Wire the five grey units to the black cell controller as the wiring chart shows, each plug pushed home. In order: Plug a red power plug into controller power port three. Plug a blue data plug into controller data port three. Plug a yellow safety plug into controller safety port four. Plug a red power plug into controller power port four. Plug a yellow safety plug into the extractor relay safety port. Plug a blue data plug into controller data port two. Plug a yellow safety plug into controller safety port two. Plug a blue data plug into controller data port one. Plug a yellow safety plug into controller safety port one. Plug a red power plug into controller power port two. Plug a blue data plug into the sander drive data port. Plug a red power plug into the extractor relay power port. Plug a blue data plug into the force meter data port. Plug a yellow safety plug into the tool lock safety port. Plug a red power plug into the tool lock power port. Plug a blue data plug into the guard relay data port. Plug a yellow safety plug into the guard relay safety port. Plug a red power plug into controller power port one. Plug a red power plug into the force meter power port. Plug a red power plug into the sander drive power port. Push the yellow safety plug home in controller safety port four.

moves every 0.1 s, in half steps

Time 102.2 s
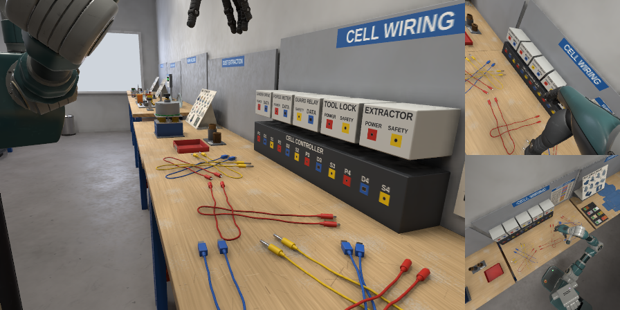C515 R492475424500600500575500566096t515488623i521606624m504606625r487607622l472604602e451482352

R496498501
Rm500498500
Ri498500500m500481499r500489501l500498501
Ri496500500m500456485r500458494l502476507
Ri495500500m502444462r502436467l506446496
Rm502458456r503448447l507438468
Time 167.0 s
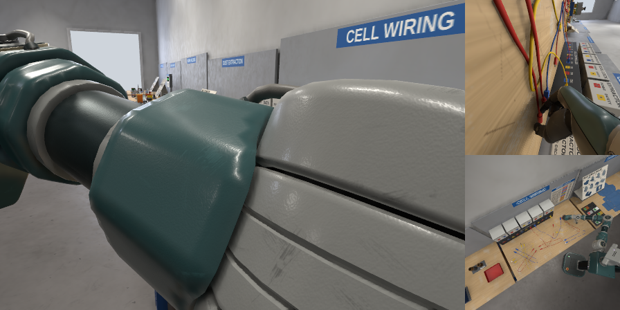C515 R585583364575561525469499595011t514529624i515565625m506543574r490540566l479539560e516515271

Rt501505500i500495500
Rt501506500i501494500
Rt501505500i501494500
Rt501505500i501493500
Rt501505500i501492499
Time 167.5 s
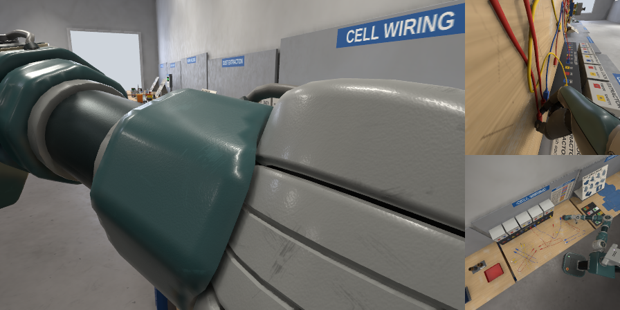C515 R585583365575561525469499595003t514535625i515561627m506543574r490540566l479539560e516515271

Rt500505500i501491499
Rt501507497i502488496l500500499
Rt502519493i504477491m500500497r500500497l500500497
Rt504529486i507467483
Rt504530486i507467483m500500497l501500497
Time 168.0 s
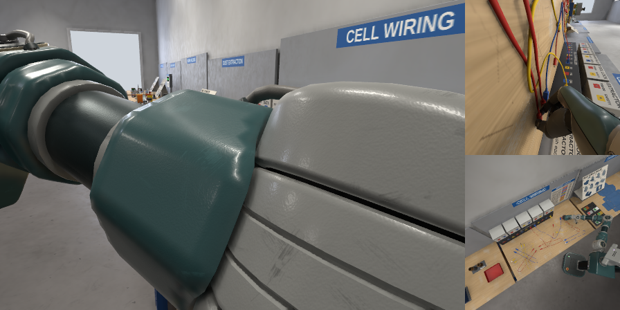C515 R585583365575561525469499595000t515537624i515559626m506543572r491540564l479539557e516515271

Rt504530486i507466483m500500497r500500497l501501498
Rm500500497l501501498
Rm500500497r499500497l500500498
Rm500500497r499500497l500500498
hold
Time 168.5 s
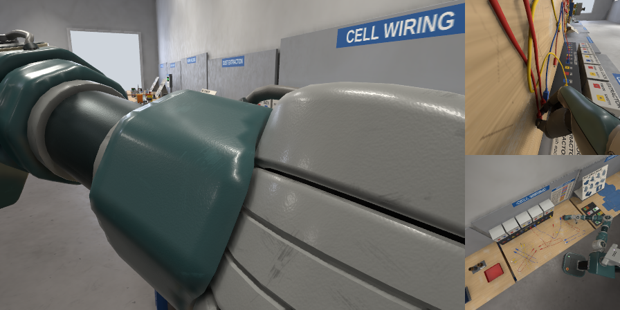C515 R585583365575561525469499595000t514538624i516559626m506544567r490540560l479540554e516516271

Rm500500497r500501497l500501498
hold
Rm500500497l500501498
hold
R496498501m500501498r500501499
R492482510
R488464521500500500500
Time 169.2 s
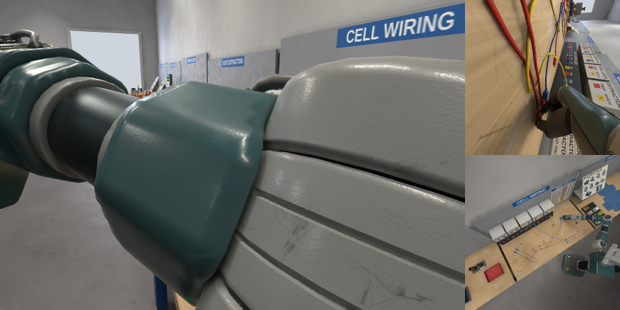C515 R585582366575562525469499595000t514537624i516558626m507545563r490541557l478541551e516513272

R485456528t504524489i506472487m500501499r500501499l500501499
R482466534500500498500t503516494i504480492
R482482540501500496500t503514495i503483493r500501499
R481492545501500494500i503483494r499501499
R481490545503500493500
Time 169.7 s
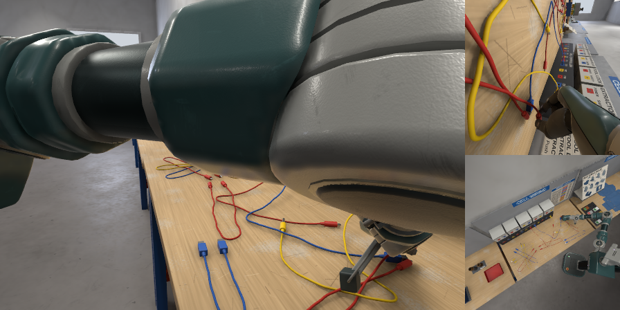C515 R582575375577559526469500595001t514536624i517558626m507546562r490543556l478542550e522500279

R478492543
R476488552502500491500
R464488583505500485500
R455488611507500482500
R451488622t504516494i501482493
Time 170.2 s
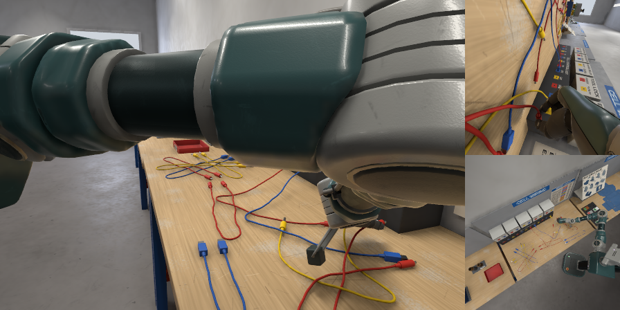C515 R574572395582550528468499595001t514536624i518558627m507546562r489543555l478542550e529504290

R453486622498498500500
R457482617494498511500t502515495
R458480615493498518500t502517495i503481493
R467482619493496518500t502520493i504478491
R486488619495496513500t502519493i504480492e510542610
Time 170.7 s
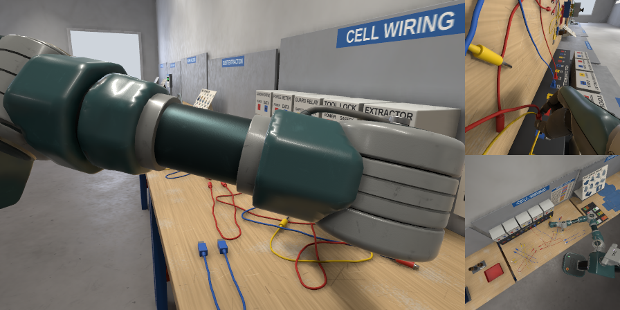C515 R564569428576559527467499595001t515535625i516557626m507546562r489543555l478542550e534523312

R519496592497498507500t501518494i503482493e505524593
R544504556t502521492i502479491e502508559
R535504523t504523491i501476489e500504529
Rt506526489i505473487
Rt505524490i505475488
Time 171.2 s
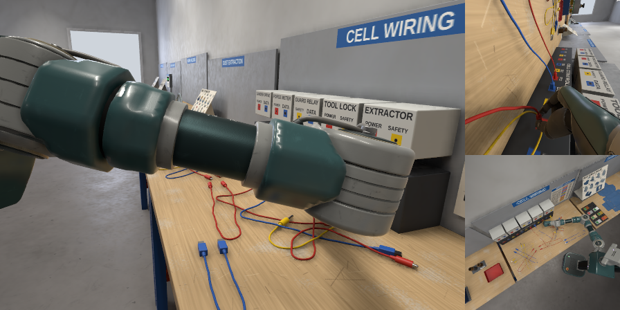C515 R571569442574562526467500594000t513536624i516557626m507546562r489543555l478542550e535526327

Rt504516494i503483493
Rt504516495i503484494
hold
R498500498t503516495
hold
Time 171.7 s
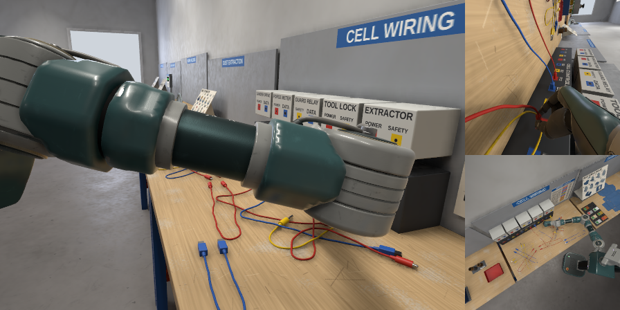C515 R570570442574562527467499594001t514535625i517557626m507546562r489543555l478542550e535527327

hold
R498498498
hold
hold
hold
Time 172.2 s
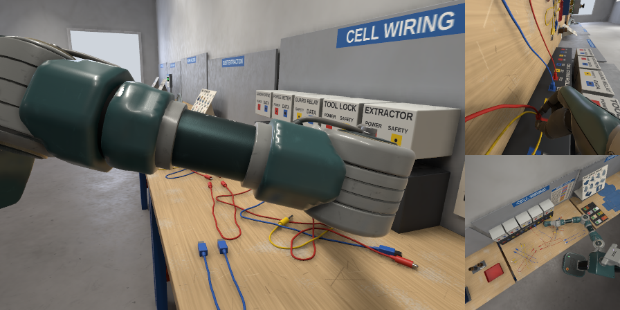C515 R571570442574562527467499594001t514535625i517557626m507546562r489543555l478542550e535527327

hold
R498498500
R498494502501502496500
R499492506503504493500
R499492506503504493500
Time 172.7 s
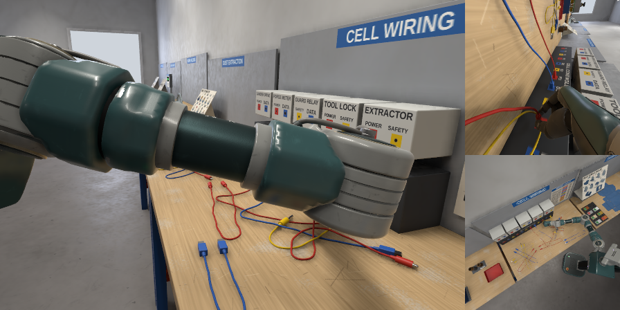C515 R571569443576560526468499595001t514535625i517557626m507546562r489543555l478542550e535527327

R501494504503504493500
R503496504
R504498501
R506498501
R504498499
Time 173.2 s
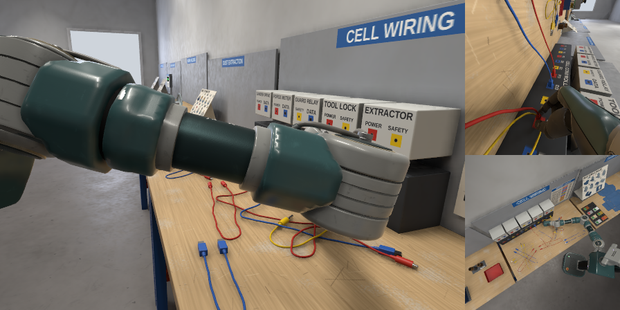C515 R573568444578557525470499595001t514535625i517557626m507546562r489543555l478542550e535528328

R500498500
hold
R500498500
R502498500
hold
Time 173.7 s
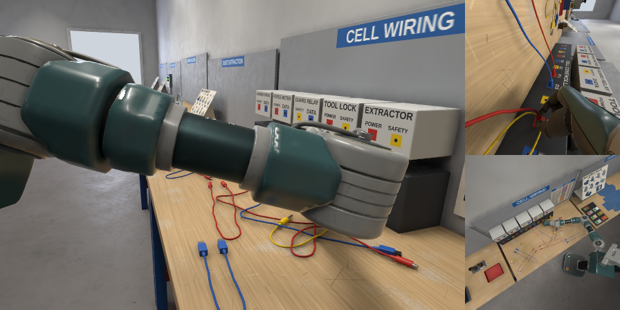C515 R573568444578557525470499595001t514535625i517557626m507546562r489543555l478542550e535528329

R504498499t502519493i502481492
R506498499t503522491i503478490
R508498500t503525490i504475489
R512498500t504528488i505472487
R514498499t505531486i506470485
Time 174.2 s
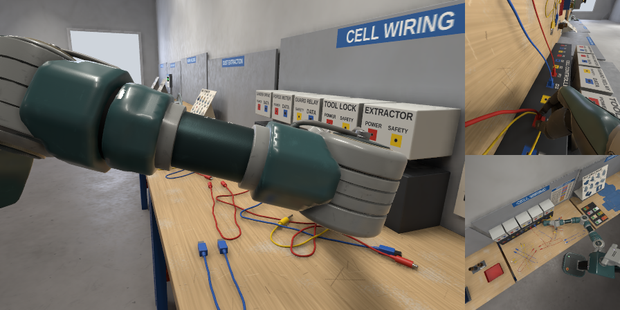C515 R574568444578557526469499595001t513535624i516556626m507546562r489543555l478542550e535528329

R515498501t505532485i506469483
R515498501
hold
hold
R504500499t502517494i502484493
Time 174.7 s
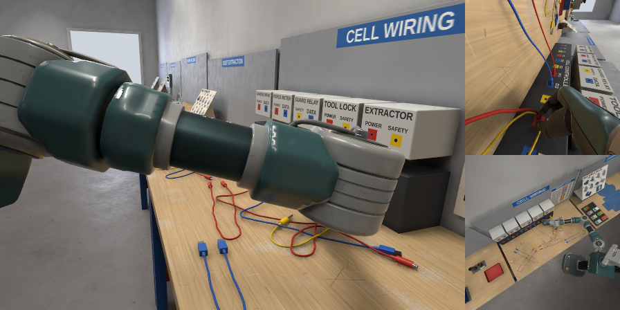C515 R574568444578557526469499595000t513535624i517556626m507546562r489543555l478542550e535528330

R498500500t499500500i500499500
R496498501t500499500i500501500
Rt500498500i500501500
Rt501499500i500501500
Rt501498500i500502500
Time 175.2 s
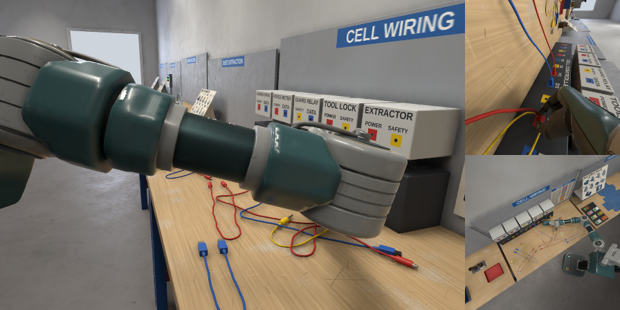C515 R574568445578557525470499595005t513533625i517558626m507546562r489543555l478542550e535528329

Rt501492499i499509499m500499504r500498503l500500502
Rt501493500i498510499m500500505r500498506l500499504
Rt501496500i498506499m500499505r500499505l501498504
Rt501500500m500499507r500499507l501497506
Ri500499500m500499504
